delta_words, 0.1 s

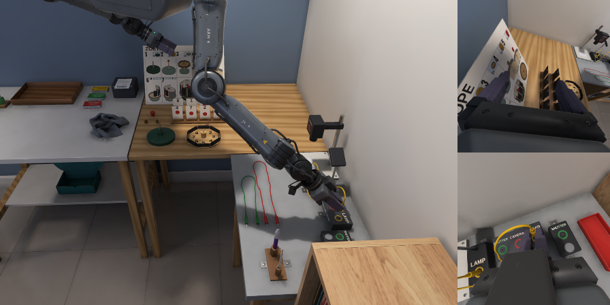R 375 800 748, 72 68 -12, -14 -2 -99, 10. L -262 603 1572, 85 52 -3, 3 -10 -99, 94. Base. Camera 897, 1 62 79, 100 -2 0

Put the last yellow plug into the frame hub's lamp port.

R right 1 down 6 tipaway 1 close 10 L right 0 B500500500
